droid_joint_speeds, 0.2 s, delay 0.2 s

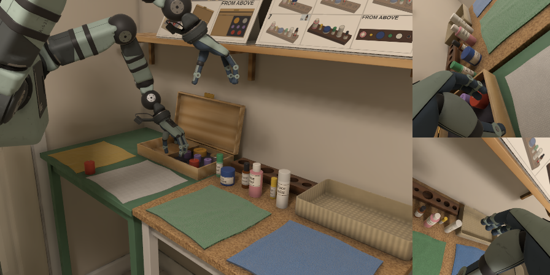R joints 152 13 42 95 46 -21 -10, 555 -109 1177, 0 0 -100, 100 0 0, 81, tips 13 -10 103, 18 89 104, 3 90 105, -11 90 102. L joints 115 -3 -29 101 -55 12 -45, 509 214 869, 1 -1 -100, -73 68 -1, 49, tips 13 -8 105, 20 -70 105, 5 -70 106, -8 -34 55. Torso joints 755. Base. Camera 280 -1015 1339, 26 91 -32, 96 -27 1

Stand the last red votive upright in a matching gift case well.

[0.00, 0.00, 0.00, 0.00, 0.00, 0.00, 0.00, 0.00, 0.000, 0.000, 0.000, 0.000, 0.000, 0.000, 0.000, 0.000, 0.000, 0.000, 0.000, 0.000, 0.00, 0.23, -0.27, 0.64, -0.38, -0.10, -1.15, 0.38, 0.000, 0.000, 0.000, 0.000, 0.000, 0.000, 0.000, 0.000, 0.000, 0.000, 0.000, 0.000, 0.000, 0.000, 0.000, 0.00]
